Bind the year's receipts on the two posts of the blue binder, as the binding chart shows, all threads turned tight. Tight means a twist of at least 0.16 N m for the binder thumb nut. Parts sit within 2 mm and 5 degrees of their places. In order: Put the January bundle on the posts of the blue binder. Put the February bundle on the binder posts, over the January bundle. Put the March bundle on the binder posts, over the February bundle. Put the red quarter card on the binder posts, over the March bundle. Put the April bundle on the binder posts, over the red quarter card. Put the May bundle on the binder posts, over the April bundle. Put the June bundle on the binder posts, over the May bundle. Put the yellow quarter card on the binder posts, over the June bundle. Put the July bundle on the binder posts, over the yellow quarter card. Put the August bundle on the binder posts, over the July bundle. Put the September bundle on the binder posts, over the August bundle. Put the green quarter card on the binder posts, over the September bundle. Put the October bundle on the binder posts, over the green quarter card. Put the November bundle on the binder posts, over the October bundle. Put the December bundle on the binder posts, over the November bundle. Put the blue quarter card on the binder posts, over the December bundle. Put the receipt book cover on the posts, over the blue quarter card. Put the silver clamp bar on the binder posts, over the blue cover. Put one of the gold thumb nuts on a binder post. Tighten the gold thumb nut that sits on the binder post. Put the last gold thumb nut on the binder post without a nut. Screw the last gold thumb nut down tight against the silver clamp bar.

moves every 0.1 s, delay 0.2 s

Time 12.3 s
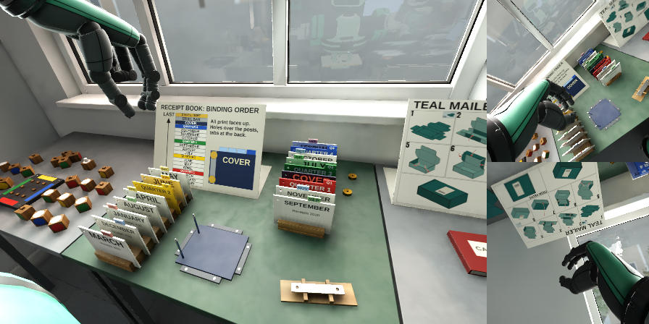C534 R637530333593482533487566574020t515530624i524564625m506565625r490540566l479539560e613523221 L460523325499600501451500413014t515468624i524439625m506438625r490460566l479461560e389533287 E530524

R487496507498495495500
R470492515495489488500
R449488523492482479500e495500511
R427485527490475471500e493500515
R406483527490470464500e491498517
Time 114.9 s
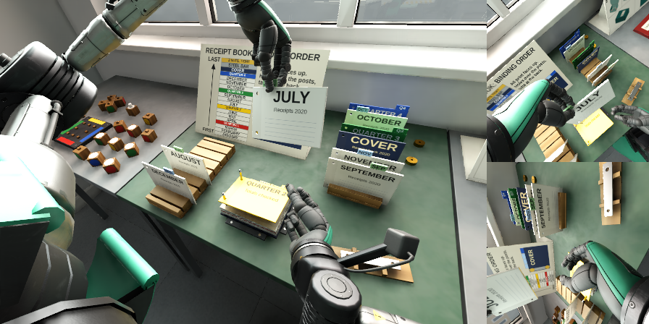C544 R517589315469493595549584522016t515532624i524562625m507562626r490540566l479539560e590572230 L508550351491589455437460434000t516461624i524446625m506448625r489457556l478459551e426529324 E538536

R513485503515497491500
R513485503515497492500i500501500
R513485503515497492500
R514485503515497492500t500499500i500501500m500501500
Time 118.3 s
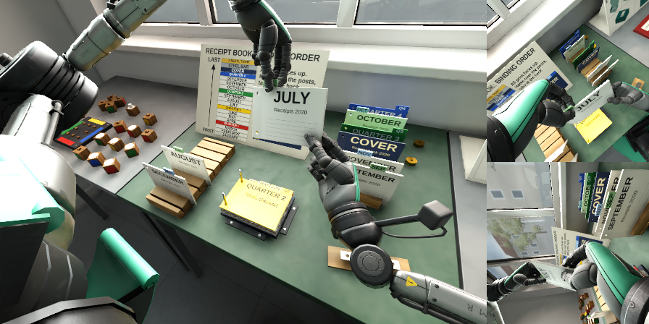C544 R526569330446450567553542574000t515540624i524553625m507553625r490540562l479540556e597566227 L508549351491589455437460434002t516463625i524444625m504447625r489457556l478459551e427529324 E538536

R489516488488502507500r500501497l500501498e498504500 L481490511503498498500t499505499i500493500m500492500r500501502l500501501
R484512489483502511500e497501504 L463507507506496495500i500495500m501493500r500502506l501502505
R481509489480502512500 L453518504507495494500t500503500m501496500r500501505l501501504
R481508489480503513500r499501498l500501498 L452521502506495494500r500501503l500500504
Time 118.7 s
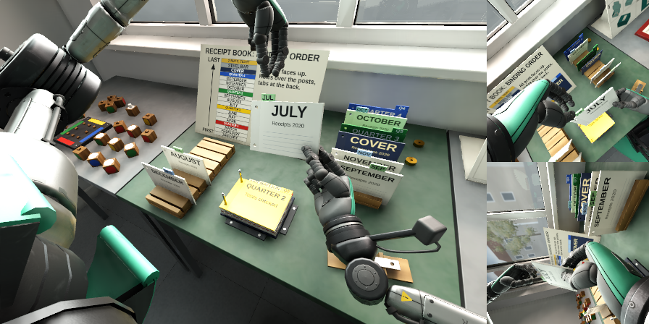C544 R524575327450453573551552568000t515539624i524553625m507553625r490540559l479540554e596568226 L505544355492590457437462433008t515465624i524441625m504443625r490457556l478459551e426528324 E538536

R483508489480503513500 L454522501506495495500m501499500r501502504l500501504
R483509490479503513500 L455522501506495495500l501501504
R483508490479502513500r500502499 L454523501506494495500m501499501
R483508490480502512500 L453523502506494494500r500500502
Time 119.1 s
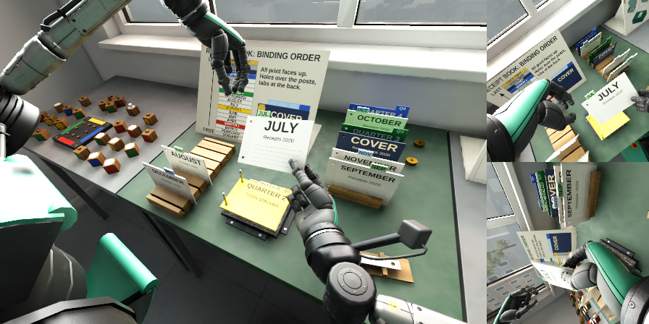C544 R518579323460466585543575550000t515539624i524553625m507553625r490541557l478541552e594569229 L489551357502593464439473425014t515468624i524439625m505439625r490459561l478460556e405532311 E538536

R483509490480503512500 L454522502507495494500l500500501e470501453
R483509490480503513500 L454522501507495495500r499499501e476505455
R484511491480503513500 L455523501506495495500
R486514493482502511500 L456524501506495495500
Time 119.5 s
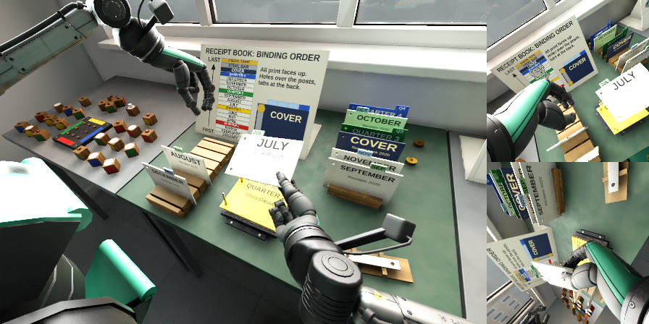C544 R510584318469489594526594519000t515539624i524553625m507553625r490543556l478541551e589570233 L467562358513596476445487418015t515468624i524439625m506438626r491461565l479461559e390532291 E538536

R491520496488501507500 L464531500505496496500
R497523498 L475537500504497497500
R500516499499500501500 L488536500
R501506500 L496528500
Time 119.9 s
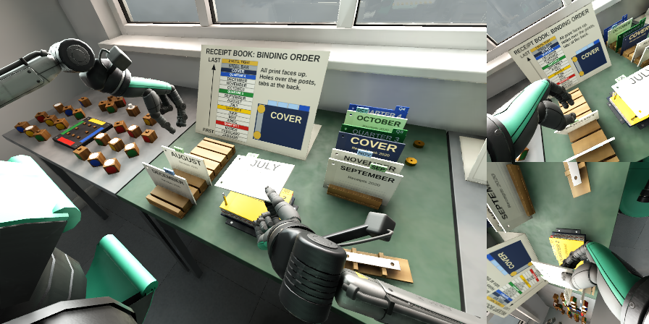C544 R505592315472508596511599495000t515539624i524553625m507553625r490543556l478541551e585573235 L450574359521597486450498414015t515468624i524439625m507438626r490460566l479461560e383533274 E538536

L499516500
hold
hold
hold
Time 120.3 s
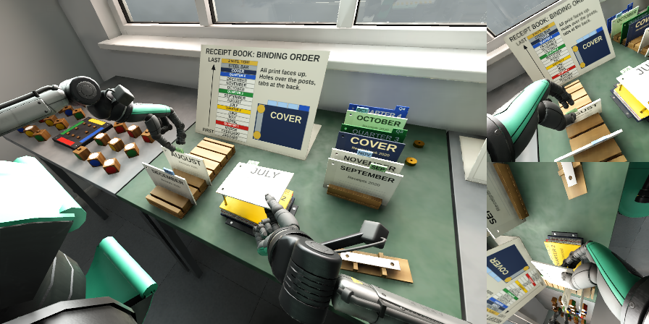C544 R504596315472509596511599493000t515539624i524553625m507553625r490543556l478541551e585574234 L446586359523597487451500413015t515468624i524439625m507438626r490460566l479461560e383533271 E538536

hold
R500503500501500501500 L500507501500499500500
R500506500502499503500 L500514502e500503501
R500508500502498503500 L501515501500499500500e500504501
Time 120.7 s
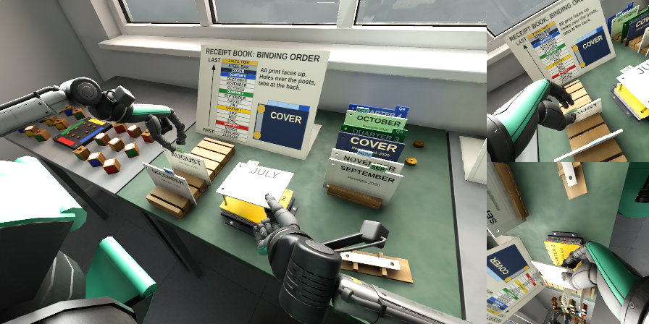C544 R504596315472509596511599494000t515539624i524553625m507553625r490543556l478541551e585574234 L446586359522597487451500413015t515468624i524439625m507438626r490460566l479461560e383533272 E538536

R500507500502498503500 L501511500
R500506500 L502508499
R500507499 L502507499t500497500i500501501m500504500
R500507499 L501506499t500495500i500504501m500506500
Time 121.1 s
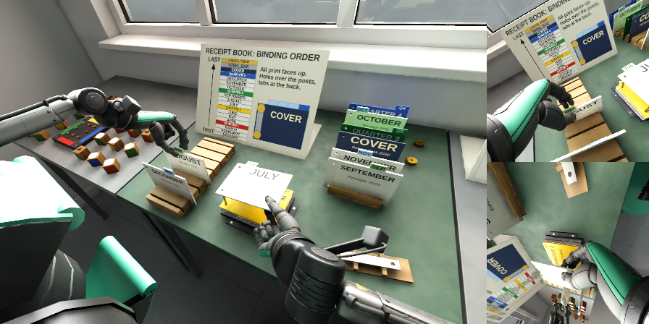C544 R504598315470506595507600496000t515539624i524553625m507553625r490543556l478541551e586576231 L447591359523597487452500412015t515468624i524439625m507438626r490460566l479461560e383534272 E538536

R500507500 L500504499t500495500i500505500m500506499
Lt500495500i500507500m500506500
Lt500495500i500507500m500506500
Lt500495500i500506500
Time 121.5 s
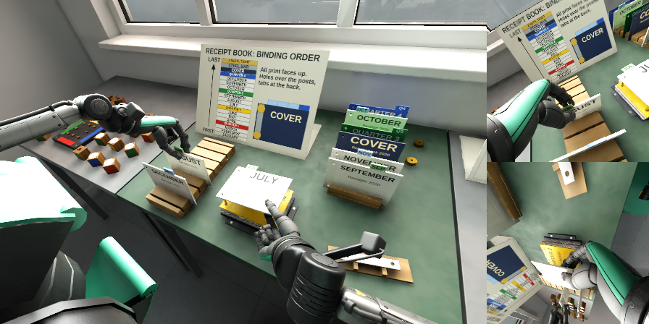C544 R504601315470505595506600497000t515539624i524553625m507553625r490543556l478541551e586577230 L447594359523597487452500412008t515465624i524441626m507442626r490460566l479461560e383534273 E538536

Lt500494498i499503498m499502498
Lt501485494i498505497m499505496r500499498l500500498
Lt502477490i497509495m499509494r500500497l501500497
Lt503478490i497510495m499511494
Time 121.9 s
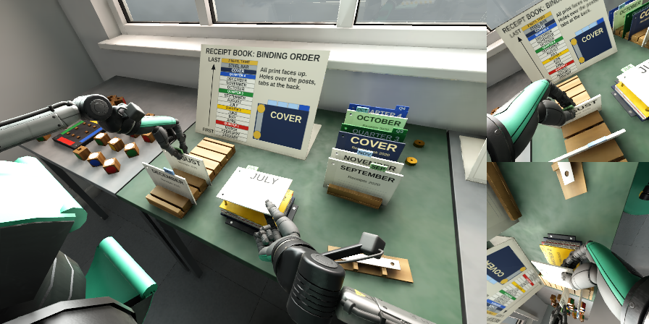C544 R504602315470505595506600497000t515539624i524553625m507553625r490543556l478541551e586577230 L447594359523597488452500412001t515463625i524447626m507447626r490460566l479461560e383534273 E538536

Li497512495m499512494r500500497l501499497
R500500500500500499500 L501497500t503479491r500500497
R500504501498500496500 L501488500l500500498
R500508503495500493500 L500477500r500499497l500500498
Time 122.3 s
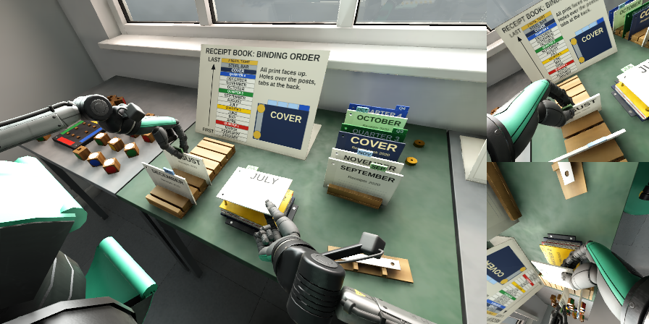C544 R504602315470505595506600497000t515539624i524553625m507553625r490543556l478541551e586577230 L447594359523597488452500412000t515460624i523446625m506446625r490460562l479461557e383534273 E538536

R500507503492500491500 L499467500
R499504503490500491500 L500459500r500499497l500499498
R498501503490500493500 L500452501e500501500
R499499503492500495500t501515494i497491496m499493496 L501448501e501502505
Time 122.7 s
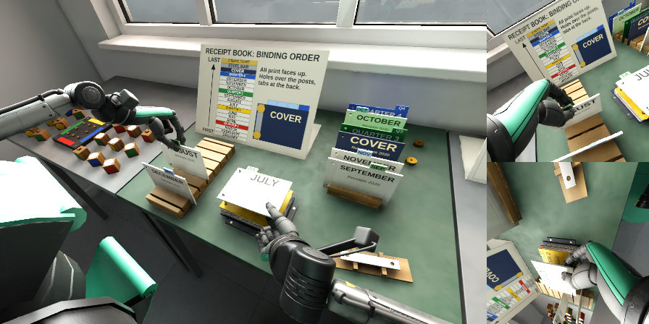C544 R504605316471514595515598490000t515540624i524553625m507553625r490543556l478541551e584575234 L447585359522597488452500412000t515460624i523447625m506447625r490459559l479460554e382533272 E538536

R499499503496500497500t500505499i499496499m500497499 L507448500498500500500r500499499l500499498
R498499503t500499500i500499500m500501500 L516452498496501500500
Rt500498500i500500499 L532468495493503500500
Rt499497500i500500499m500501499 L546483493490505501500t502478491r500499499
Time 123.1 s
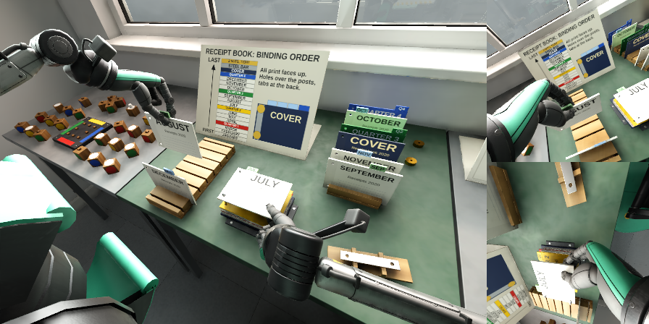C544 R505606316472526592522595480000t516540623i524555626m506553625r490543556l478541551e581572238 L448567359522597488452500412000t515460624i523447625m506447625r490459557l478459552e383533274 E538536

Rt499498500i500502500m500502500 L553493491489505501500
Rt499495500i500506500m500507500r500499501l500499501 L555495490489505501500
R506500498t500494500m500508500r500499502l501498503 L555495489489505501500
R512500497t500497500m500509500r500498506l501498505 L555494490489505501500
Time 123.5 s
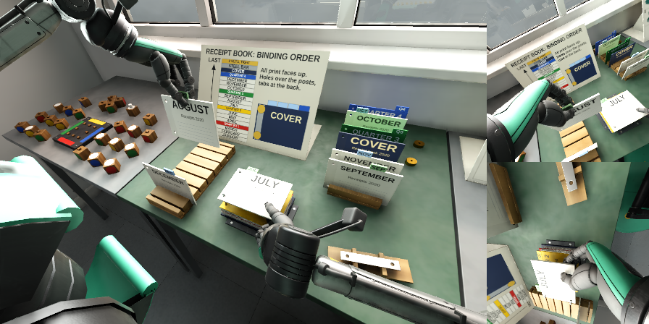C544 R504606316472527592523595479004t516537624i524557626m507555625r490543556l478541551e581572239 L466555355520594474447488416000t515460624i523447625m506447625r490458556l478459551e388531288 E538536

R516501496m500508501r500499504 L555495490489505501500
R516501497i499500500r500497504 L555496490489505501500
R516500497m499504502r500499505l500500502 L554496489490505501500
R514498497m500499501 L552495489490504501500
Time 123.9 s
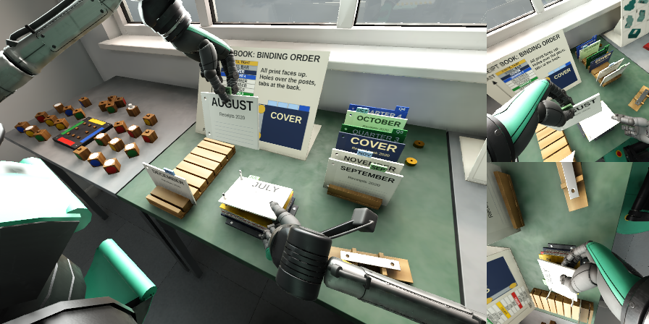C544 R508606316473527592523595479015t515532624i524562626m506562624r490541561l479539555e584572236 L489553350516589457442474423000t515460624i523447625m506447625r490457556l478459551e401532307 E538536

R508493497505499497500m500497500r500501503l500500502 L544496491492503501500e537498524
R503488498510498494500m500496500l500500502 L534497493494503500500
R500483499513498492500m500498500 L518498496
R500480500515498491500 L506499498
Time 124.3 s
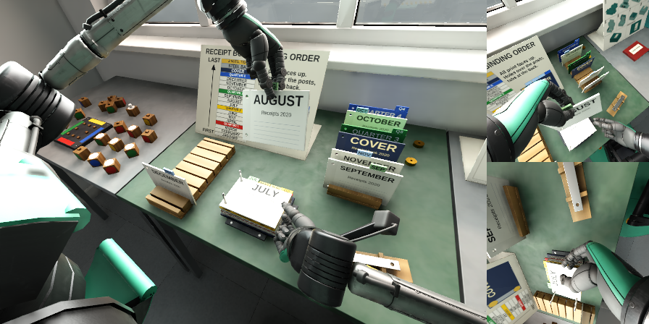C544 R513605314472525593524595482015t515533624i523562626m506564626r490540565l479539558e588571233 L510551346511582444438462432000t515460624i523446625m506447625r490457556l478459551e418532320 E538536

R501480500517497491500 L500499500499500500500
R504481500517497491500t500499501 L499499499499500500500
R508482502517498490500
R511483503517498490500i500501500e508498493 L500500500i498511496
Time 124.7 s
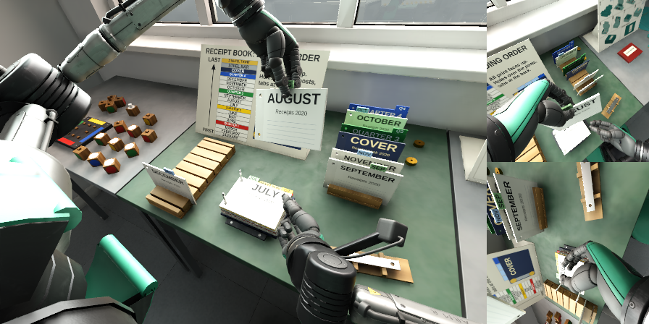C544 R514596314471508595536593504014t515533624i523562626m506562626r490540566l478539559e590569233 L515550345511580441436460434000t515460624i523446625m506447625r490457556l478459551e423532323 E538536

R513484503517497491500t500499500
R514485504516497491500m500501500
R515485504516497490500
R515485504517497490500t500499500i500501500
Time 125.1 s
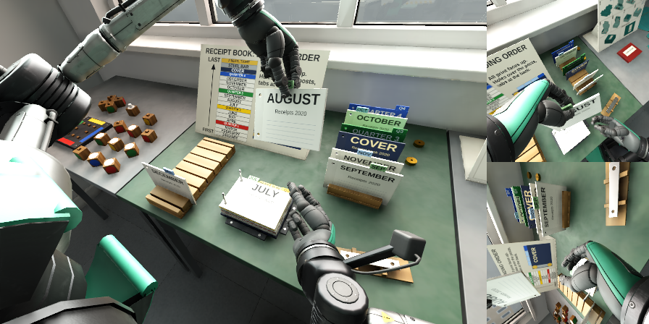C544 R518588316466489594548583527016t515532625i523562626m506562626r490540566l478539559e594567230 L515550345511580440436459434000t515460624i523446626m506447625r490457556l478459551e423532323 E538536

R515485505517498491500
R515485505517498491500t500499500m500501500
R516485505517497491500
R515485505516497491500t500499500i500501500
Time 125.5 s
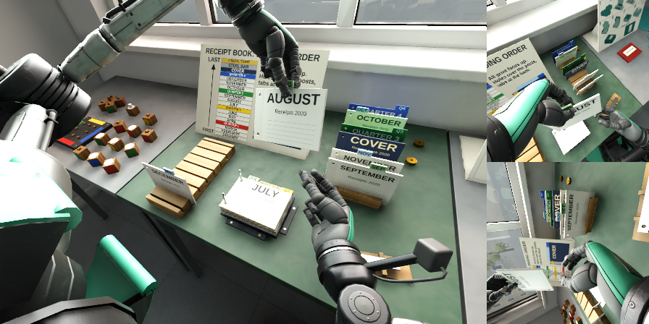C544 R524581318460472587558566548018t515531625i523563626m506563626r490540566l478539559e598564227 L515550345511580440436459434000t515460624i523446626m506447625r490457556l478459551e423532323 E538536

R513487504513498492500
R510490503510498494500
R505495502506499497500
R501498500
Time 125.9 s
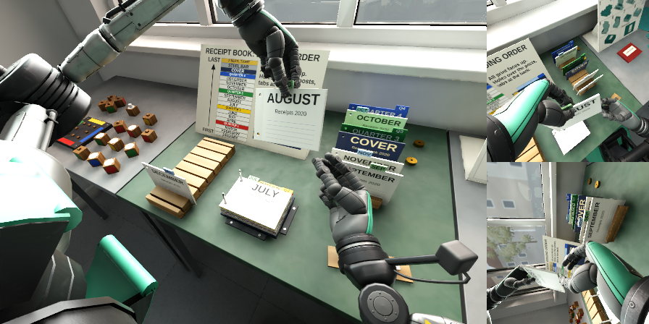C544 R529575319453460579562548562019t515530625i523564626m506564626r490540566l478539559e601562223 L515550345511580440436459434000t515460624i523446626m506447625r490457556l478459551e422532323 E538536

hold
hold
hold
R494494503499501502500
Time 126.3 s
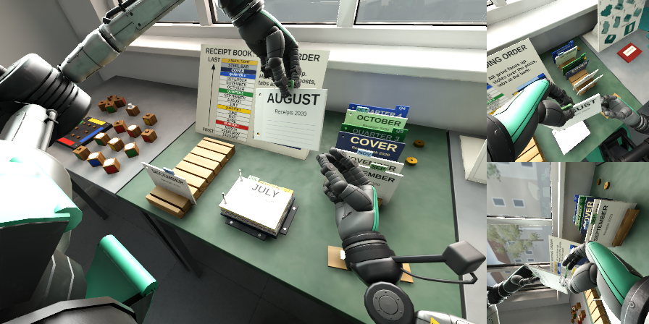C544 R531573320450456575563541566020t515529625i523564626m506564626r490540566l478539559e601562223 L515550345511580440436459434000t515460624i523446626m506447625r490457556l478459551e423532323 E538536

R488489507499502504500t500502500i500498500m500499500
R487489509499501503500
R490492510t500503500i500497500m500498500
R493493510
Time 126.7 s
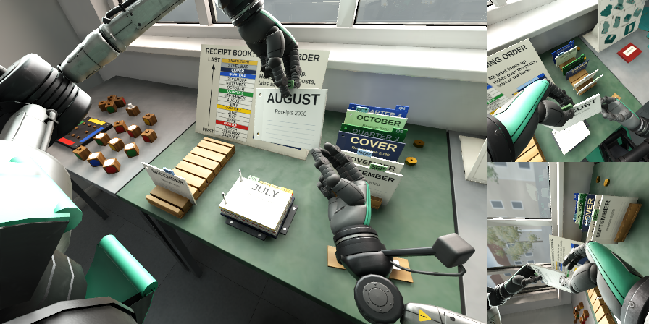C544 R528570322453455576563543564018t515530625i523564626m506563626r490540566l478539559e600562225 L515550345511580440436459434000t515460624i523446626m506447625r490457556l478459551e423532323 E538536

R495494509t500503500i500497500m500496500
R496495506t500506500i500494500m500494500
Ri500494500m500494500
R499499501t500506500i500494500m500494500
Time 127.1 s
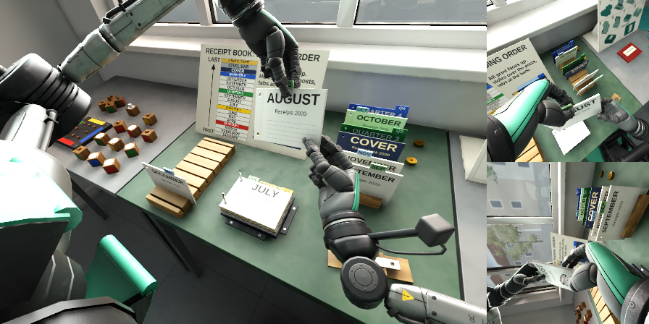C544 R525567326453456576563544564012t515533625i523560626m506560626r490540566l478539559e597562229 L515550345511580440436459434000t515460624i523446626m506447625r490457556l478459551e423532323 E538536

Rt500506499i500494499m500494499
Rt500503499i500497499m500498499
Rt501510496i499496498m500496497r500500499
Rt502518492i498492496m499492495r500500497l501500497
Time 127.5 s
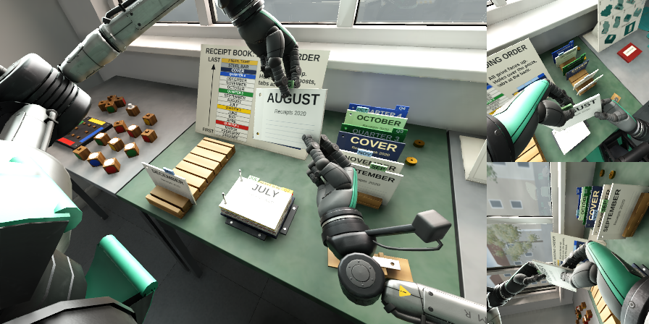C544 R525567326453456576563544564001t515538625i524554626m506554626r490540566l478539559e597562230 L515550345511580440436459434000t515460624i523446626m506447625r490457556l478459551e423532323 E538536

Rt503523490i497489495m499489494 Lt501484494i499508497m499509496
Rr500500497 L500498501t500494498i500503499m500503499
Rr500500497l501501498 Lt500501500i500499500m500499500
Rl501501498 L499496502t500501500i499499500m500499500
R500502498t502521491r500500497l500500498 L499494504t500499500i499500500m500500499
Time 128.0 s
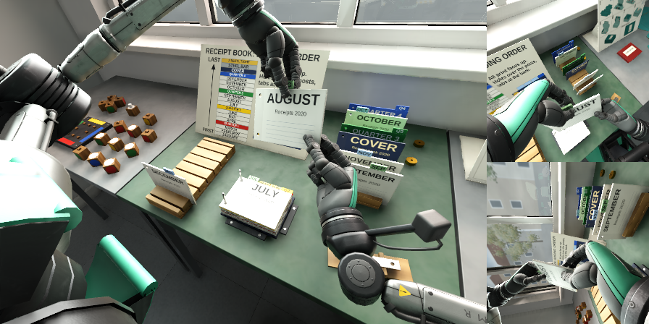C544 R525567326453456576563544564000t515540624i523554625m507554625r490540563l479539556e597562230 L515550345511580440436459434000t515461624i524446626m506447626r490457556l478459551e423532323 E538536

R497510494498500502500r500500497l500500498e499502500 L500486509501500500500t500499500m500500499
R494518490495501504500 L503481513503499501500t500502500i500497500m500496500
R489517489489501508500r500501498l500501498 L517492503508498502500t500507499i500492499m500492500r500502503l500501501
R485513491484501512500 L532509489512497503500t500506499i500493499m500493500r500502506l501502505
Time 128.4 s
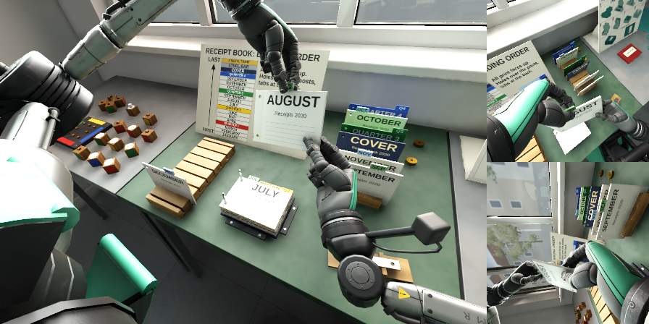C544 R525569325453456577562545564000t515540624i523554625m507554625r491540559l479540554e596562230 L515547347511580441436460434003t515463625i523445626m506445625r490457556l478459551e424531323 E538536

R484510492482501515500 L540519481515497504500t500503500i501496500m500497500r500502506l501501504
R485510492482501515500r499501499l500501499 L542522479516497504500r500500503l500500504e522497507
R484510493482501515500 L542522479516496504500r500500502l500501504
R484511493482501515500 L541522479515496504500r500500502l500501504
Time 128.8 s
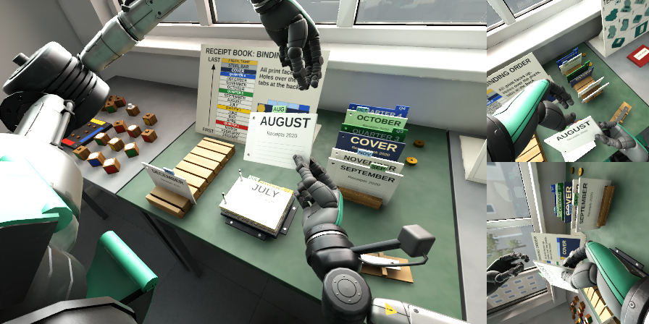C544 R519576322461466586554567551000t515540624i523554625m507553625r491541557l479541552e594566231 L526549345509588454441468426015t515468624i523438625m506438625r490460561l479460555e431530326 E538536

R485510494481501514500r500501499 L540523479515496504500l501501503
R485510493481501514500 L540523479516497504500r500500502
R484510493482501515500 L541523479516497503500r500500502e545497502
R485511494482501515500 L540524479515496503500e547497499
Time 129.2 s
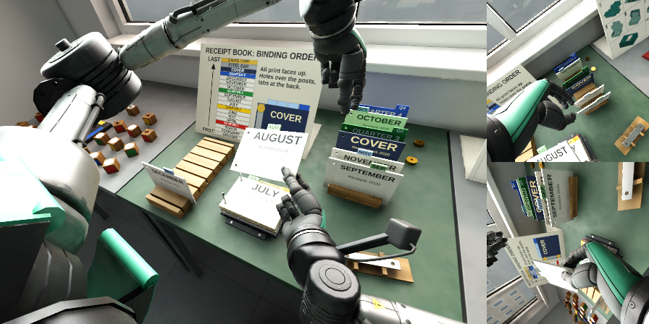C544 R514581319468480593540586532000t515540624i523554625m507553625r490542557l478542551e590569233 L541558338506596472446480418014t515468624i524438626m506439625r490460563l478461559e445529329 E538536

R486514495482501514500 L532530483513497503500
R487517495484501513500 L522537488509498502500
R491521497490500508500 L511536495505499501500
R496522499 L503528498
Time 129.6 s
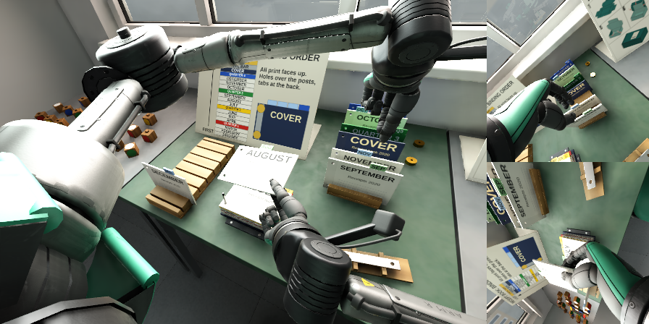C544 R507586317472500596520598506000t515540624i523554625m507553625r490542556l478542551e586572235 L558568331501600494451495413014t515468624i524438626m506439625r490460565l479461559e464529329 E538536

R499515499499500500500 L500516499
hold
L499500500
hold
